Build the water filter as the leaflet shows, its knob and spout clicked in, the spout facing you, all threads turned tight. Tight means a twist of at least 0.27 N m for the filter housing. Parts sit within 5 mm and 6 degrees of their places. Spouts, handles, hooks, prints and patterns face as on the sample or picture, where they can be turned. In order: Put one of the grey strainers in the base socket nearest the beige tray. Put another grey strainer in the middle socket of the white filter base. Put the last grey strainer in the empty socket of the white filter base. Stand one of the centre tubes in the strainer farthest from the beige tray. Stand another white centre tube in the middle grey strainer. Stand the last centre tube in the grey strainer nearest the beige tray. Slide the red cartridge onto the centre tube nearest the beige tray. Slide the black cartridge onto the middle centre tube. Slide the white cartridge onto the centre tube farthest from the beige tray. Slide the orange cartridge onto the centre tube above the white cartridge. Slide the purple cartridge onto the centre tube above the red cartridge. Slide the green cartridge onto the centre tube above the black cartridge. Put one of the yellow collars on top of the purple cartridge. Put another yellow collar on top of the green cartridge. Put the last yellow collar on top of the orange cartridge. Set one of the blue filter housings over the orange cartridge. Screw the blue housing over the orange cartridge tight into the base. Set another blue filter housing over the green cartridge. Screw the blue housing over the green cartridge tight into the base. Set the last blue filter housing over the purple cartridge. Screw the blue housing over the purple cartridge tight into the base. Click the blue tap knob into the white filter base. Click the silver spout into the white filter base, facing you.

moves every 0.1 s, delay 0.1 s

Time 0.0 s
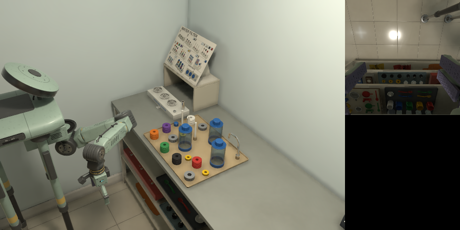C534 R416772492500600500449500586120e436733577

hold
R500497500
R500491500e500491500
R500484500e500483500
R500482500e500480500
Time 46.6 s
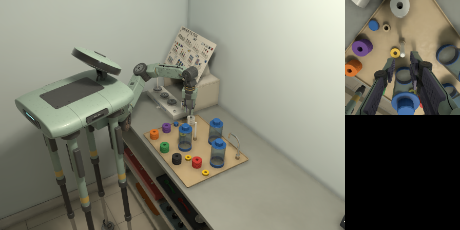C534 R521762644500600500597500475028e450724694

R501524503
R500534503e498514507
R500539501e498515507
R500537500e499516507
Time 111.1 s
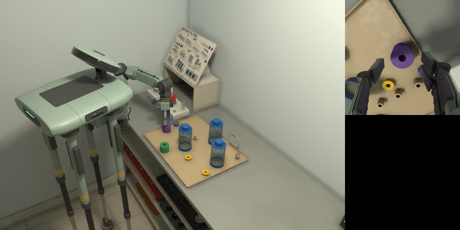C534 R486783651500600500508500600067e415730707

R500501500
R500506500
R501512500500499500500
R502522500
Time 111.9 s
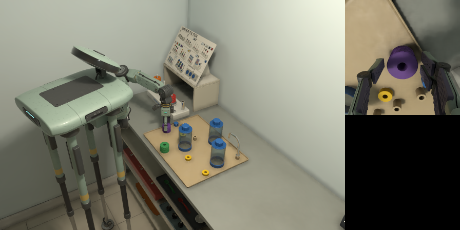C534 R486795651500600500507500600067e416734708

R500504500
hold
hold
hold
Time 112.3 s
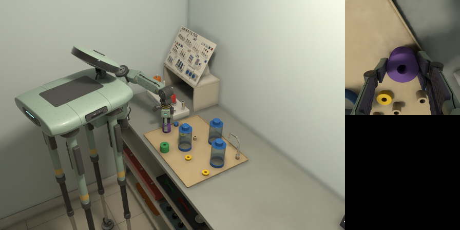C534 R486796651500600500507500600052e416735708

hold
hold
R500492501500500500504
R501483504
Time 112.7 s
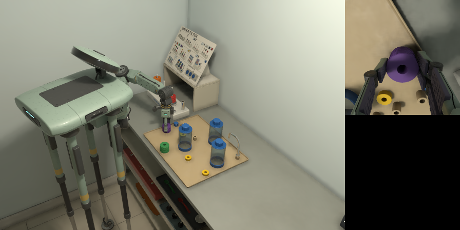C534 R486795651500600500507500600052e416735708

R504473514
R507467526
R509464535e488494497
R511465540e490493497
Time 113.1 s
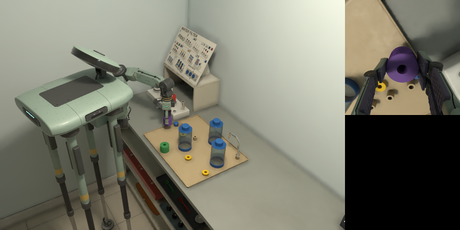C534 R489782661500600499507501600052e412733707

R511466542e494494497
R511466543e497495498
R511466542e501493497
R511466542e504491497
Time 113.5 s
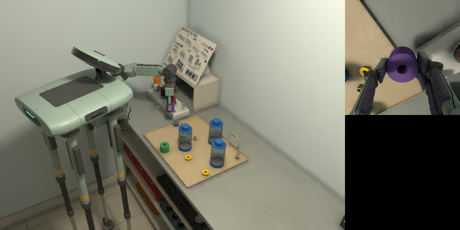C534 R493768678500600499507501600052e410730706

R512466542e507490497
R512466542e510489496
R511467542e512489496
R511469542e514490496
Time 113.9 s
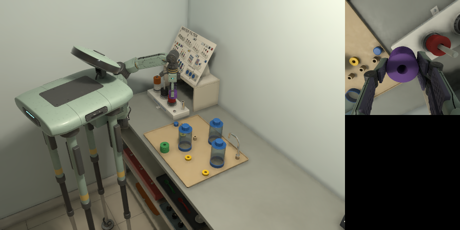C534 R498754695500600499507501600052e414726705

R512476545e517492497
R512487544e517497498
R510496536e513500499
R507502523
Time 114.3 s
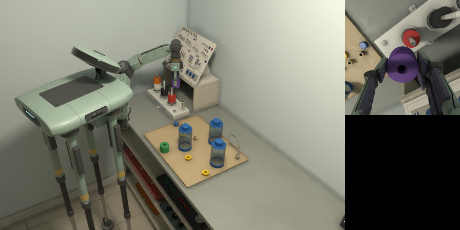C534 R502747712500600499507501600052e421725704

R504503512
hold
hold
hold
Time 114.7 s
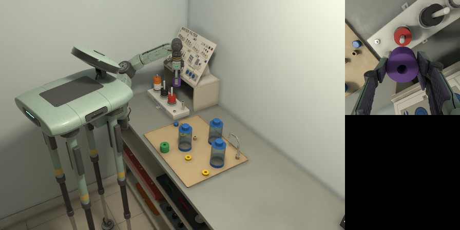C534 R503748716500600500507500600052e422725704

hold
hold
hold
R501500499
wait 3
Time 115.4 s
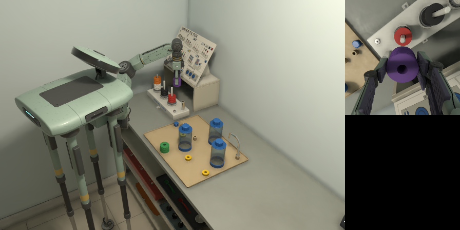C534 R503748715500600500507500600052e422725704

R496501501
R491502501
R484503501500501500500
R480504501
R482506502
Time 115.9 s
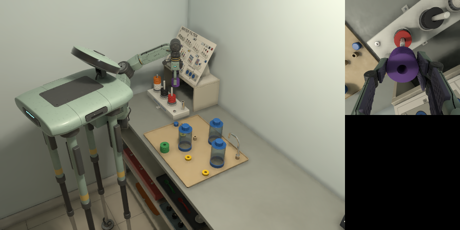C534 R499749716500600500508500600052e416727705

R489508501
R495511500e492503501
R499513500
R500519500
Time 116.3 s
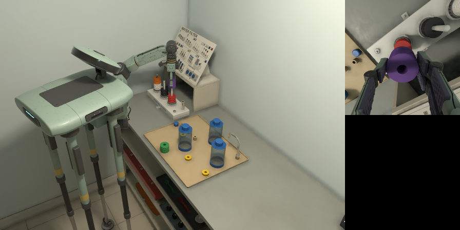C534 R495753716500600500508500600052e412729706

R500526500e493512504
R500531500e489504501
R500530500e489500499
R500523500e492503500
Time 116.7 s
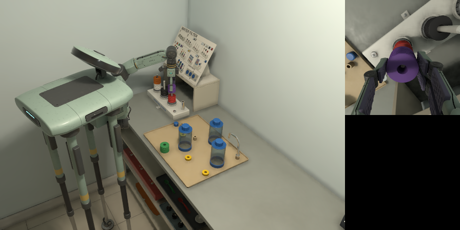C534 R495764716500600500508500600052e409731707

R500514500e495505501
R500506500
hold
hold
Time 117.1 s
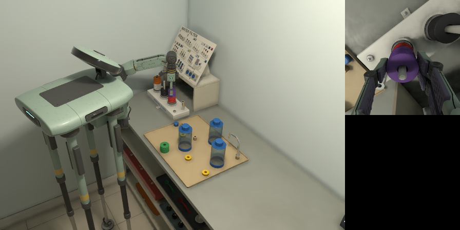C534 R495769716500600500508500600052e408732707

hold
R500501500500500500512
R500502500
R500501500
R500498500
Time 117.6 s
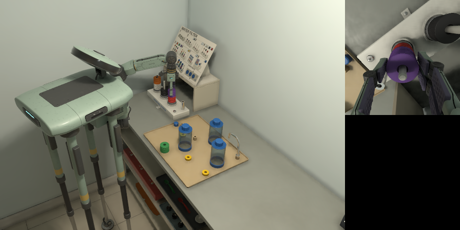C534 R495770716500600500508500600060e408733707

R500491500
R500483499
R500470494
R499461488e505479492
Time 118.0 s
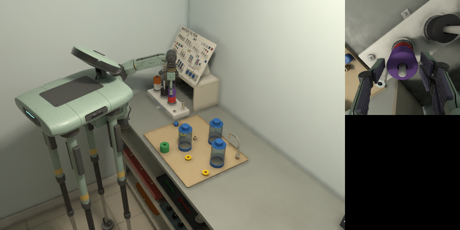C534 R494765716500600500508500600064e409730706

R498465477e501479491
R496478466500500500503e497485493
R496495456e494492495
R496507451e493496497
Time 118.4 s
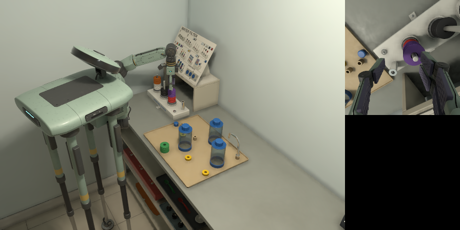C534 R493753705500600500508500600067e408723703

R495514447e494498498
R495516448e497498499
R495517447e500497499
R495517447e503495498
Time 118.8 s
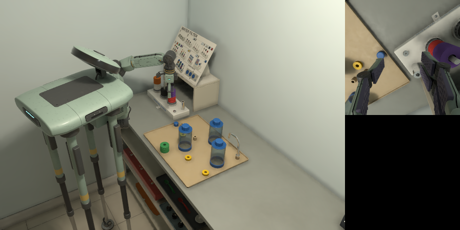C534 R491758683500600501508499600067e407721702

R495517447e511504503
R495516447e518509506
R495517446e522507505
R496517447e529508505
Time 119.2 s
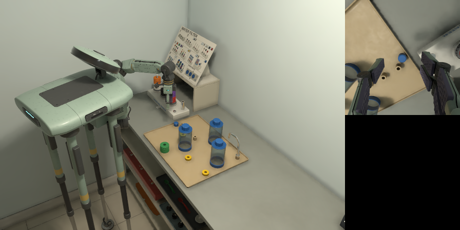C534 R489765661500600501508499600067e413723703

R495516447e533507503
R495517446e541509502
R495516447e543505498
R496516448e549506495
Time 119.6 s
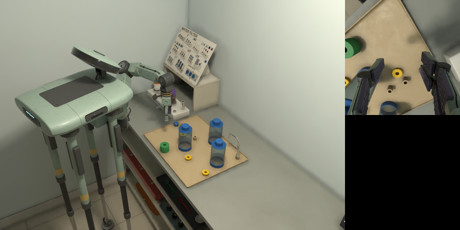C534 R487772639500600501508499600067e429725704

R496516447e556510492
R496516448e559511487
R496516449e560511481
R496515452e553504477
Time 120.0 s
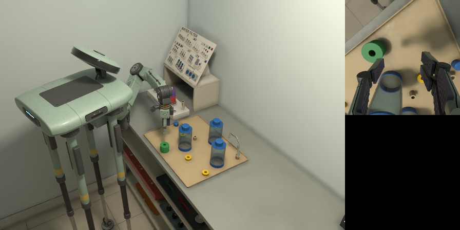C534 R486779617500600501508499600067e453728698

R496511464e540505480
R497507476e531510485
R499503489e517511493
Re506506498
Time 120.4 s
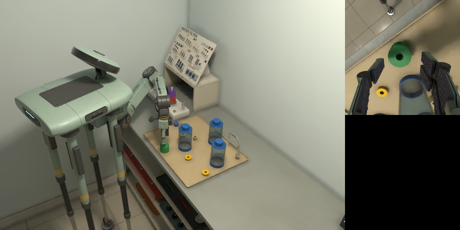C534 R484783603500600500508500600067e466731691

hold
hold
R500506501
R500513501
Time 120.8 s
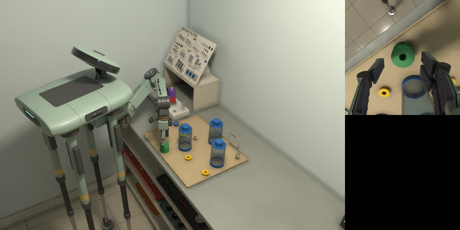C534 R484783603500600500508500600067e466732692

R500522501
R501528500
R500525500
R500517500500500500478
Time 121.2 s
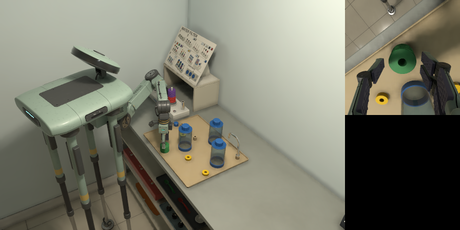C534 R484793604500600500508500600067e468736692

R500508500
R500504500
hold
hold
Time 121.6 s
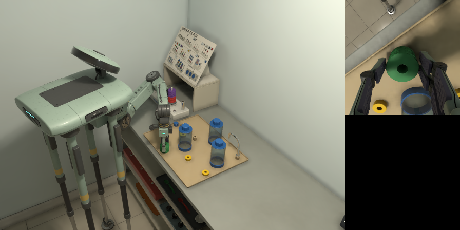C534 R484796604500600500508500600052e468737693

hold
hold
hold
R500492502
